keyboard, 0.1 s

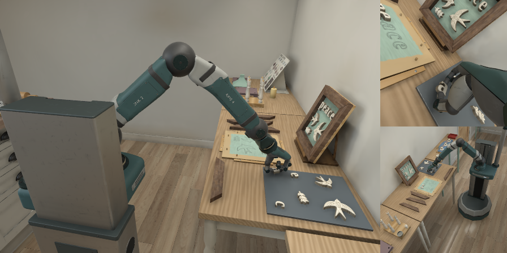R 343 559 770, 0 100 0, 99 0 14, 13, tips 18 27 107, 18 65 108, 6 45 63. Base. Camera 1432, 0 42 91, 100 -1 0

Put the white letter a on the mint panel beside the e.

> a4 r3 s11 e1 x13
